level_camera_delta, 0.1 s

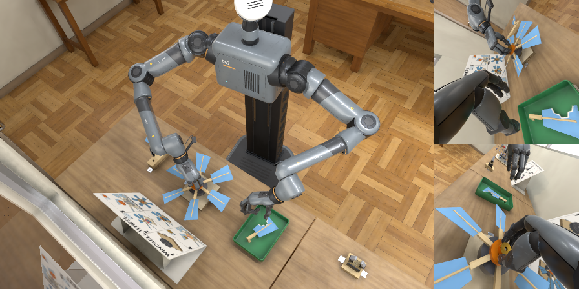R -225 1290 657, 0 100 -1, 51 -1 -86, 22, tips 17 28 123, 25 67 124, 6 66 124, -13 42 57. L 28 1226 475, -18 92 -36, 93 3 -37, 63, tips 16 -7 123, 27 -86 125, 6 -86 125, -13 -40 67. Base. Camera 1397, -8 83 55, 99 10 0

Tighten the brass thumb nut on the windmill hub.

R500500499500500500486t500502500i500499500m500499500r500500500 L500500500500500500501t500500500i500500500m500500500r500500500 B500500500
